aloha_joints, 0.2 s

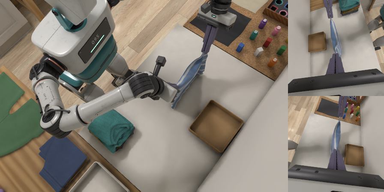R joints 118 26 -94 76 -58 74 -32, 544 -20 233, 18 48 -86, 98 -14 13, 2. L joints 111 34 -84 57 -63 98 -68, 572 187 234, 7 -43 -90, -98 14 -14, 2. Torso joints 219. Base. Camera 692 -330 1065, -26 25 -93, 85 52 -10
[1.941, 0.593, -1.469, 1.000, -1.097, 1.715, -1.187, 0.01, 2.058, 0.459, -1.641, 1.333, -1.018, 1.298, -0.559, 0.02, 0.219, 0.000, 0.000, 0.000]

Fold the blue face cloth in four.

[1.915, 0.643, -1.469, 1.090, -1.091, 1.692, -1.154, 0.02, 2.045, 0.490, -1.650, 1.414, -1.033, 1.261, -0.521, 0.02, 0.219, 0.000, 0.000, 0.000]
